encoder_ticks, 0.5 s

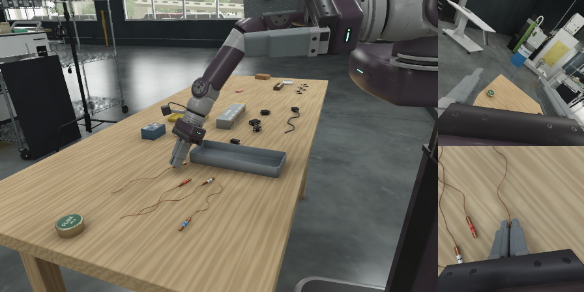R joints -22 93 -10 60 50 16 109, 613 81 29, 33 36 -87, 73 -68 0, 7. L joints 66 -6 50 126 -60 -81 -148, 363 400 414, 99 12 -7, 14 -90 40, 94. Torso joints 871. Base. Camera 315 827 431, 20 -89 -41, -98 -21 -2
1800,3110,1930,2727,2615,2226,3283,7,2804,1979,2616,3485,1361,1126,369,94,871,0,0,2048

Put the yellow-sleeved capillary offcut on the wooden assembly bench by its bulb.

1799,3147,1929,2684,2599,2228,3300,0,2803,1981,2617,3483,1363,1126,369,94,871,0,0,2048
